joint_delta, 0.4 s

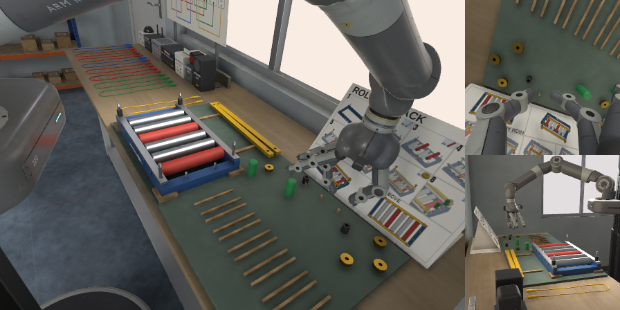R joints 22 63 38 71 -56 70 -131, 731 -6 948, -3 3 -100, -65 76 5, 28, tips 0 -27 176, 30 124 157, 0 25 178, -30 124 157. Torso joints 872. Base. Camera 341 -391 1363, 24 78 -58, 97 -24 8

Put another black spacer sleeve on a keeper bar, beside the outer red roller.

R487557478423493502475501t500500500i500500501m500500500r500500500 B500500500
